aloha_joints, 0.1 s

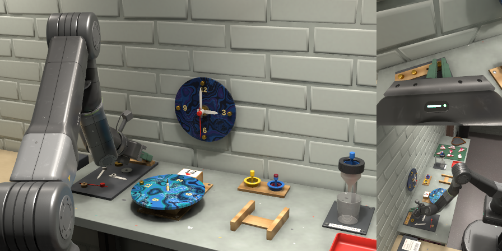R joints -23 63 85 -117 33 -36, 743 202 32, 80 -20 -57, -24 -97 0, 11. Torso joints 482. Base. Camera -513 -598 649, 84 44 -33, 45 -89 -4
[-0.399, 1.099, 1.479, -2.043, 0.582, -0.623, 0.10, 0.482, 0.000, 0.000, 0.000]

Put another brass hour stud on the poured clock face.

[-0.401, 1.093, 1.480, -2.034, 0.581, -0.632, 0.07, 0.482, 0.000, 0.000, 0.000]
